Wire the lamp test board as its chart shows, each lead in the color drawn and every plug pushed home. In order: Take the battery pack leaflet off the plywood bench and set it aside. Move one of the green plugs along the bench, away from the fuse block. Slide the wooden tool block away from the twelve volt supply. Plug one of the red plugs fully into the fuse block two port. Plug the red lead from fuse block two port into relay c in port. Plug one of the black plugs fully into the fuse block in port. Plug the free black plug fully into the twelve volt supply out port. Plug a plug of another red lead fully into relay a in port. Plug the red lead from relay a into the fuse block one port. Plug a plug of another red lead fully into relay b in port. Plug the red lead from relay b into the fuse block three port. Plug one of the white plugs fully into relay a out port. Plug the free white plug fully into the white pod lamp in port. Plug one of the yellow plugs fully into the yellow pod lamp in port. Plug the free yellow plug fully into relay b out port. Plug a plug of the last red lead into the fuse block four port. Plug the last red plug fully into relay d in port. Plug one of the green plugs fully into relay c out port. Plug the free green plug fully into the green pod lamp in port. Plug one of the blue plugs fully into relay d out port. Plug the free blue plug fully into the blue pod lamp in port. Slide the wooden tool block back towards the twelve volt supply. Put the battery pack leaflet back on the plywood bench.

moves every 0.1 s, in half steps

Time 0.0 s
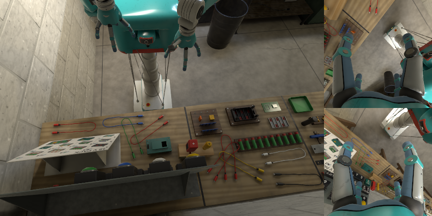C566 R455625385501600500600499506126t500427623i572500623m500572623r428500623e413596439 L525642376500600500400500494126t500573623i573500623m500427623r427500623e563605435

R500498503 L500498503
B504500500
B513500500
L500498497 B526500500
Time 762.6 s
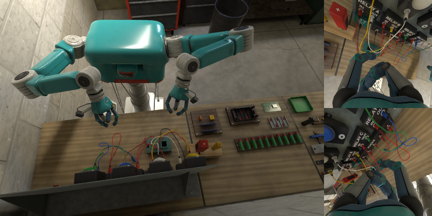C566 R444672308520582446499555583000t500522580i516500623m500493598r484500623e366649342 L516668319482580443476440424000t500478580i515500623m500507598r485500623e587632387

R420506553509500514500
R418520543509500514500
R420534531510498513500
R421548518511498511500
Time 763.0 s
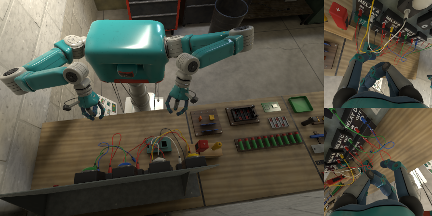C566 R429676316513586451494551586000t500522580i516500623m500492598r484500623e352650347 L516668319482580443476440424000t500478580i515500623m500508598r485500623e587632387

R427554507511500508500
R432558501511500508500
R434558499511498508500
R438556498510498507500
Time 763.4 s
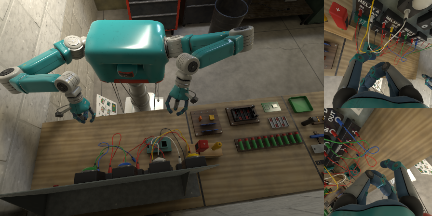C566 R412691316508591459490542590000t500522580i516500623m500492598r484500623e340657352 L516668319482580443476440424000t500478580i515500623m500507598r485500623e587632387

R443548498509500506500
R459536499507500504500
R475522500
R487510502501500501500
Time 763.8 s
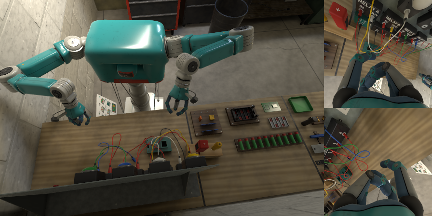C566 R404698316506593463489538592000t500522580i516500623m500493598r484500623e333662357 L516668319482580443476440424000t500478580i515500623m500507598r485500623e587632387

R493502501501500501500
hold
R500498500
hold
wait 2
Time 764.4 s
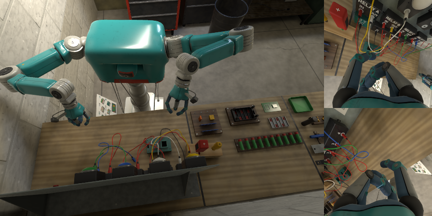C566 R403698316505593463488537592000t500522580i516500623m500492597r484500623e333662357 L516668319482580443476440424000t500478580i515500623m500508598r485500623e587632387

hold
hold
R511510497493500499500
R523524491484500499500
R532538487480500497500
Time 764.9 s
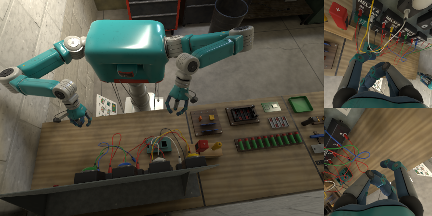C566 R406701315506591458489542590000t500522580i516500623m500493598r484500623e334664356 L516668319482580443476440424000t500478580i515500623m500508598r485500623e587632387

R539544483477500497500
R541548481477500497500
R538550481477500497500e522536480
R529550478483500497500
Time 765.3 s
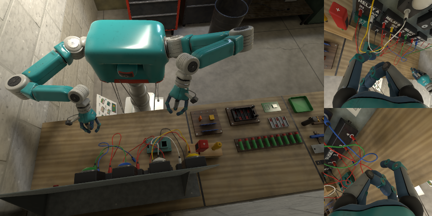C566 R414712310507583444490556582000t500522580i516500623m500492597r484500623e339672352 L516668319482580443476440424000t500478580i515500623m500508598r485500623e587632387

R520548477490500499500
R510542476
R504534479497500500500
R503526486
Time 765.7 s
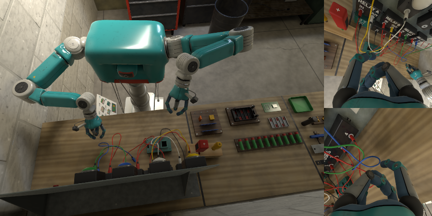C566 R417720305507580441490560580000t500522580i516500623m500493598r484500623e342678350 L516668319482580443476440424000t500478580i515500623m500507598r485500623e587632387

R500518492
R500510494
hold
hold
